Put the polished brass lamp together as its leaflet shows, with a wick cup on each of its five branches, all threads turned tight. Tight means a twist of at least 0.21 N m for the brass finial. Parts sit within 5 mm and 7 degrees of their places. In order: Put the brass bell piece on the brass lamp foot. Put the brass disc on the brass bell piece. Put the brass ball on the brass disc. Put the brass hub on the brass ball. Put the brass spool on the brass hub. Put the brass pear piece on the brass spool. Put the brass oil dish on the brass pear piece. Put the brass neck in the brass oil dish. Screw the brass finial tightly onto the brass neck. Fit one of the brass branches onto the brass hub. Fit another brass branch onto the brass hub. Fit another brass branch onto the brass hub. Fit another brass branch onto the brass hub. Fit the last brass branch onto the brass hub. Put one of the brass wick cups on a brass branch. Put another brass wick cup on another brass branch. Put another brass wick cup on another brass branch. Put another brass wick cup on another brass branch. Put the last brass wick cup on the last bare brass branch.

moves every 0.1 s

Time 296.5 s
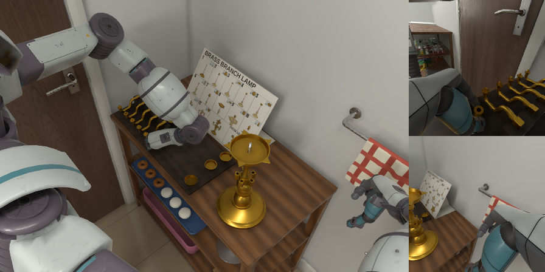C548 R596698369467594513539500592043t521515653i522601655m509555593e528638256 L451770492477582553592501539011t522464653i523420655m509446593e416655503

Lt500495500i501506500
Lt500499499i500502499
Lt500495498i500507498m500500499
Lt501489496i502512496m500501496
Lt501485496i502514496
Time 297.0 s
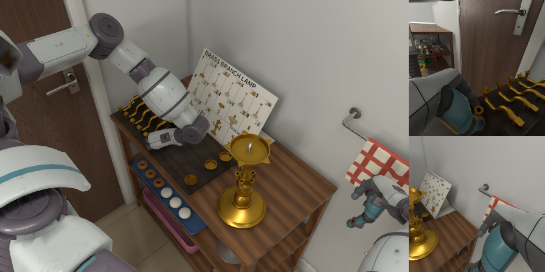C548 R596698369467594513539500592043t521515653i522601655m509555593e528638256 L451770492477582553592501539008t521462653i524423655m509446590e416655503

Lm500500496
L500496500m500500496
L500489500m500500496
L501482499500499500500m500500496
L502477497500496500500
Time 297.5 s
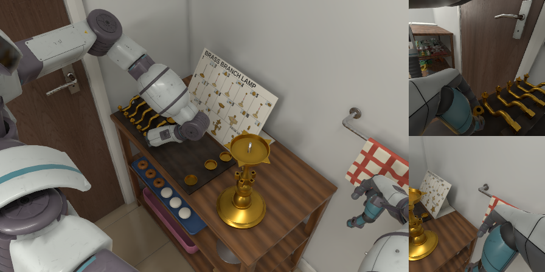C548 R596698369467594514539500592043t521515653i522601655m509555593e528638256 L451765491476582552592501540007t521462653i523423655m509446584e415653504

L506470491499491500500m500500496
L512461485500487500500e501482503
L517457480500484500500m500499497e505481500
L520456476500483500500e507484499
L522458476499482501500e507487498
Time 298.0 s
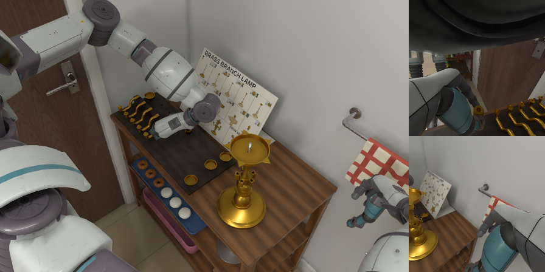C548 R596698369467594513539500592043t521515653i522601655m509555593e528638256 L459744481464582545578500562008t521462653i523423655m509445580e415644505

L523460476499481501500t502487496m500499498e508489497
L525461477500480501500e508488496
L526463477500481500500e509489496
L527465477500481500500e509490496
L527466478499481500500e508491496
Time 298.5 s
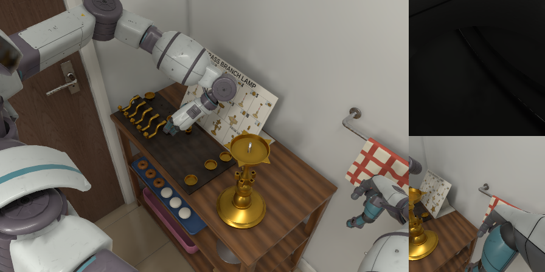C548 R596698369467594513538500592043t521515653i522601655m509555593e528638256 L472724468451582530552501585008t521462653i523423655m509444578e420638504

L528467478499481500500e508491495
L529469478500481500500e508491495
L529470477500480500500e509492495
L530471478499480500500e508492496
L531472477499481500500e508492495
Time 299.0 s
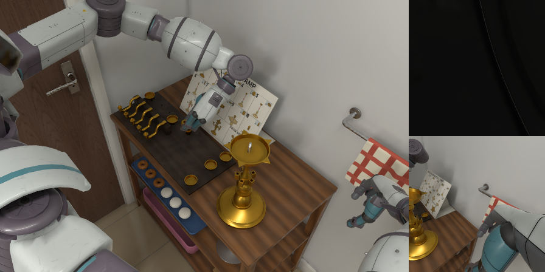C548 R596698369467594513539500592043t521515653i522601655m509555593e528638256 L487707456444582510520501598008t521462653i523423655m509444578e424633501

L531473476500481500500e508493494
L533473476500481500500e508492494
L534474476499481499500e508491494
L535477475499481499500e509493494
L537476474500481499500e508501494
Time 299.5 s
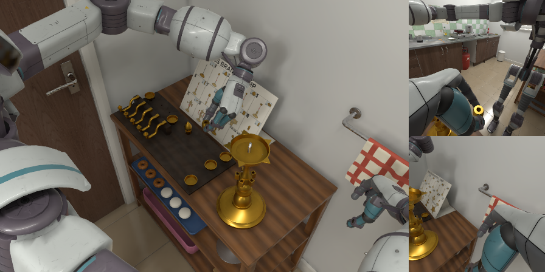C548 R596698369467594513539500592043t521515653i522601655m509555593e528638256 L505693442443582491486501599008t521462653i523423655m509444578e430628497

L538477472500481499500e508507493
L539479471499481499500e509512492
L540480471499481499500e511510491
L540483470499482500500e514507489
L537487472500485499500e514510488
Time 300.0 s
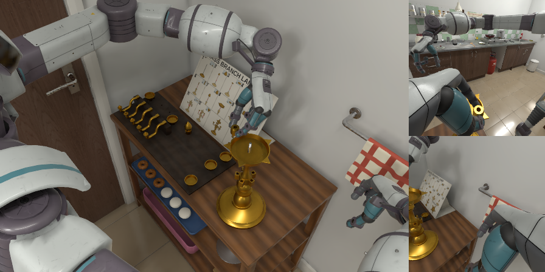C548 R596698369467594513538500592043t521515653i522601655m509555593e528638256 L526682427449582473455502590008t521462653i523423655m509444578e436632492

L532491477500488499500
L523498484500491499500
L513505490500495499500
L505508496500497499500
L502505499
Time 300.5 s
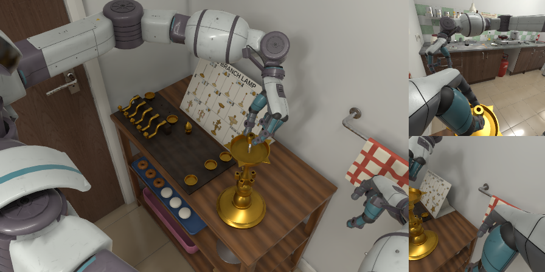C548 R596698369467594513539500592043t521515653i522601655m509555593e528638256 L534683421453582468446502584008t521462653i523423655m509444578e441635488

hold
hold
hold
L500502500
L500504501499500501500
L500505502499500502500
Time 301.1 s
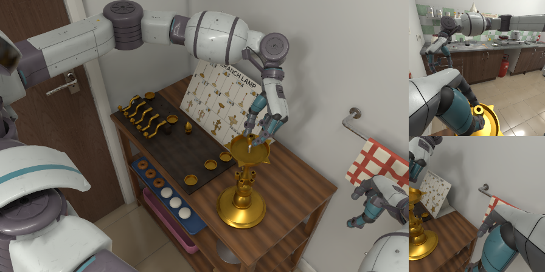C548 R596698369467594513539500592043t521515653i522601655m509555593e528638256 L534684421452581467446502584008t521462653i523423655m509444578e441636488

L501505501
L501505500
L500506499
L500506500
L500506500
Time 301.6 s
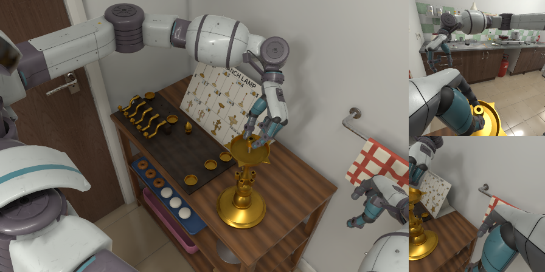C548 R596698369467594513539500592043t521515653i522601655m509555593e528638256 L535687421452581467446502584008t521462653i523423655m509444578e441638487

L500506500
L500505500
hold
hold
hold
L500506500
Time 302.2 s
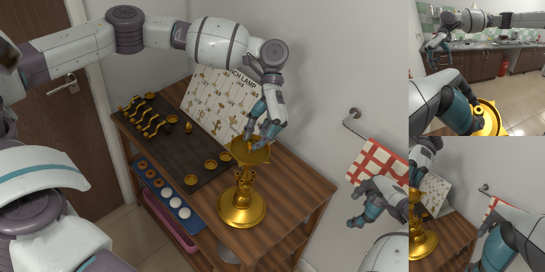C548 R596698369467594513539500592043t521515653i522601655m509555593e528638256 L535689421452581467446502584008t521462653i523423655m509444578e441640487

L500513500e501503499
L500515500
L500511500
L500507500
hold
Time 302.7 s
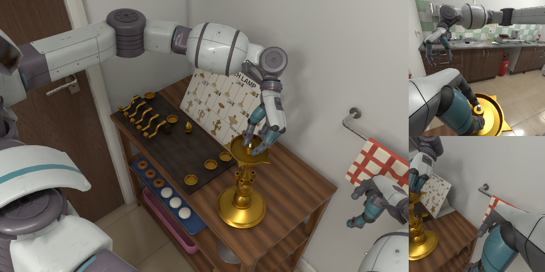C548 R596698369467594513539500592043t521515653i522601655m509555593e528638256 L535695421452581467446502584008t522462653i523423655m509444578e441642487

hold
hold
Lt502490498i502510497
Lt501497499i501503499
Lt500501500i500499500
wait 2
Lt500501500i500499500
Lt500503500i499497500
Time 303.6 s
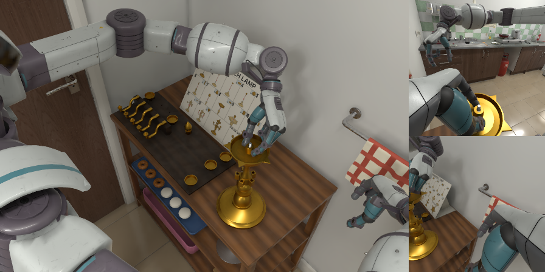C548 R596698369467594513539500592043t521515653i522601655m509555593e528638256 L535695421452581467446502584012t522464653i523420655m509444578e441642486

Lt500508500i499492500m500501504
Lt500506500m500502508
Li500496500m500501510
Li500499500m500500509
Lm500500506
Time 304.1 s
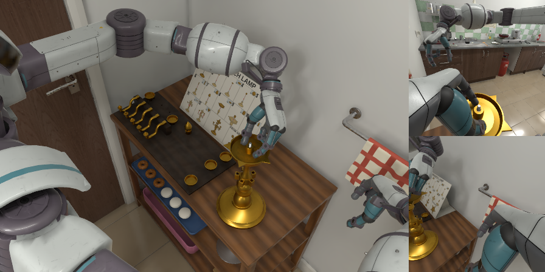C548 R596698369467594513539500592043t521515653i522601655m509555593e528638256 L535695421452581467446502584021t521471653i523413655m509446590e441642486

hold
L503494502m500500502
L506487504
L507484504
L506486503
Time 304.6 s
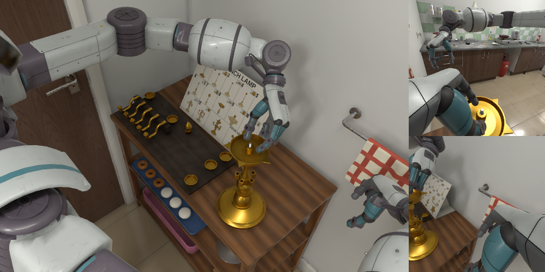C548 R596698369467594513539500592043t521515653i522601655m509555593e528638256 L537690422452581467446502584021t521471653i523413655m509446593e443640486

L504491503
hold
hold
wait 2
Lt500504501i500494501m499500505
Lt500517503i502480503m498494527
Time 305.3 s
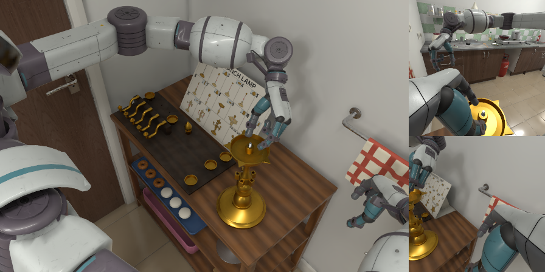C548 R596698369467594513539500592043t521515653i522601655m509555593e528638256 L538688423452581467446502584022t521472653i523412655m509446594e443639485

Lt500530502i505468501m498467552
Lt500533499i509467497m499438552
Lt500526496i507479496m502439530
Li506490497m502458508
Lm502479500
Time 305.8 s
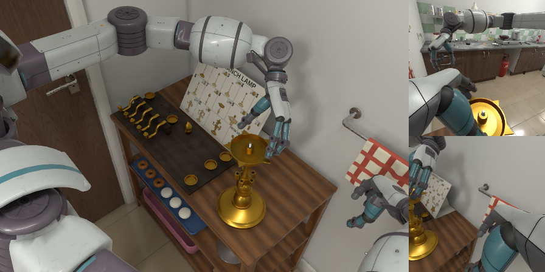C548 R596698369467594513539500592043t521515653i522601655m509555593e528638256 L538688423452581467446502584116t521512652i532372654m508379655e443639485

hold
R500499500500501500500 L500500501500499500500
R497492497500503500500 L501496507501495499500e492493508
R493484494500505500500 L502491516501490498500e485490516
R485473488500509500500 L503488523502485498500e478488522
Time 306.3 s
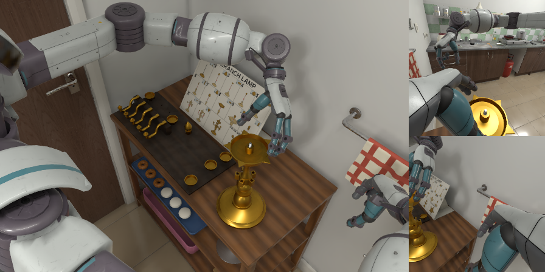C548 R595695368468594515542500591043t521515653i522601655m509555593e527636253 L539686426455582465440501580119t521514652i534371653m509369654e440637488

R478467483500513500500 L503490527502482497500t500499500m500501500e474490524
R475462479500516500500 L504490527502481497500e472489524
R474461477500517500500 L505489527503481497500t500498501i500502501m500503500e472487522
R474466477500517500500 L505494526503481497500e473488520
R476467480501515500500 L506493526503481497500t500497501i500503501m500503500e474485518
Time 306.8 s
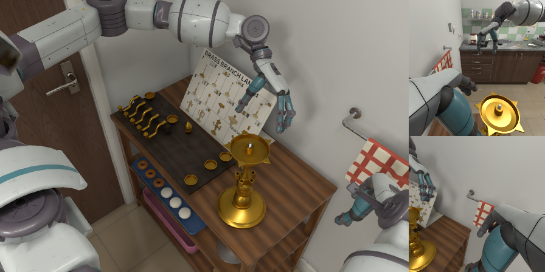C548 R583676357474594523566500575043t521515653i522601655m509555593e511630234 L542682440472585456417501555119t521512652i534372654m509372654e426631500

R481474485500510501500 L506494526503481498500
R487484489500506501500 L505495526503481498500t500497500i500502500m500502500
R495492495 L506496526504481498500t500496501i500501500
R499498499 L506496526504481498500t500493502i500503501m500504501e481476509
L506498524504481499500t500499500i500503500m500503500
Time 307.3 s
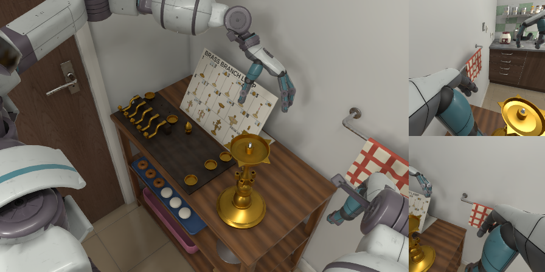C548 R577668352477594526574500567043t521515653i522601655m509555593e504628228 L545679454490589455403501523111t521506654i534375655m509375654e415621506

L505497524504481499500t500497500i500502500m500502500
L504498524504481499500t500503499i500499499
L504499526505481499500t500499499i500502500m500503500
L503501525505481500500t500499500i500501500m500501500e495462495
L502503524504481501500t500494501i500503501m500503500e498458491
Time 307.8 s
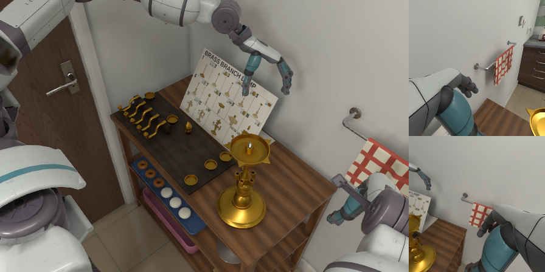C548 R577668353476594526574500567043t521515653i522601655m509555593e504628228 L548678467506592460401501488105t522504653i534379655m509379654e409605507

L501504524504481501500t500498500i500502500m500503500e501457487
L500505525505482501500i500501500m500501500e502464487
L498506525505482501500t500496500i500502500m500502500e501477491
L496510524505481502500t500500499i500501500m500503500e498492498
L494511523504481502500t500498500i500504500m500504500e497503503
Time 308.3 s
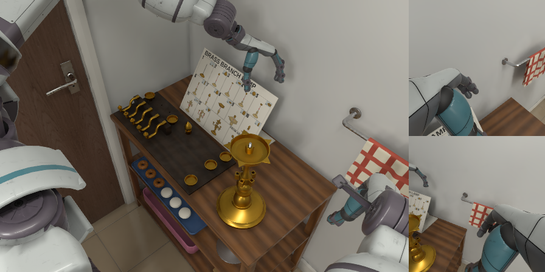C548 R577668352476594526574500567043t521515653i522601655m509555593e504627228 L548681480516594470411501455098t522500654i534381655m509382654e408592503

L492514523504481502500t500497500m500505500e498505503
L490515521504481502500i500503500e500500500
L488514519504481503500t500496500i500503500m500504500e501504501
L485517517504481504500i500503500e500508503
L483518517504480504500t500497500i500503500m500503500e502505501
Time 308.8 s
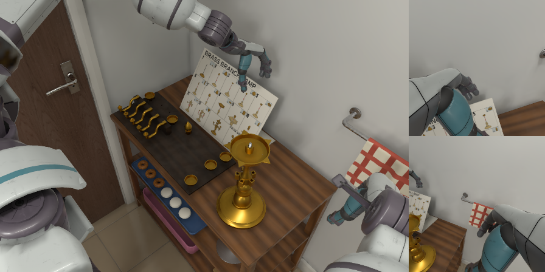C548 R577668352476594526574500567043t521515653i522601655m509555593e504628228 L542689492520596481431500427088t522496653i534387655m509388654e407595505

L481520516504480504500i500503500e502507501
L480520514503481504500t500497500i500503500m500503500e500517505
L479521512503481504500i500503500m500503500e501517505
L477523511502481504500t500496500i500504500m500504500e505511501
L477522510502481504500e507506498
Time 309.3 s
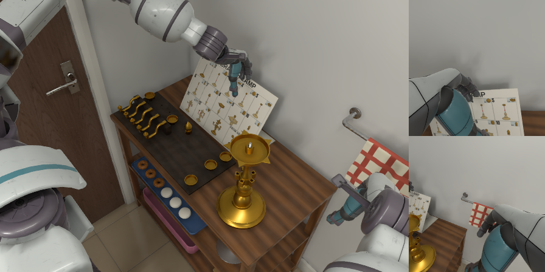C548 R577668353476594526574500567043t521515653i522601655m509555593e504628228 L531700499519598492461500408080t522492653i534392655m509393654e407601507

L476520510502481505500t500496500i500504500m500504500e508504497
R500501499 L473525508502481506500t500497500i500504500
L472527508501481505500t500496500i500504500m500504500
L472525508501481505500t500496500i500504500m500503500
L470527508501481505500t500498500i500501500
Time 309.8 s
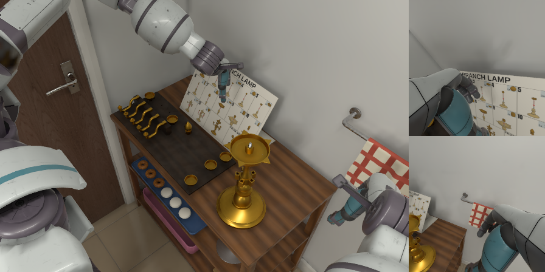C548 R577668352476594526574500567043t521515653i522601655m509555593e504628228 L516712505514599499495500400068t522486653i533398655m509398655e409605507

L468529506500481505500t500493500i500503500m500504500
L467530506500481505500t499499500m500503500e499524505
L467531506500482505500t499496500i500505500m500505500e493535509
L467532505499483505500t500496500i500505500m500505500e493535508
L467534505499484505500i500505500m500505500
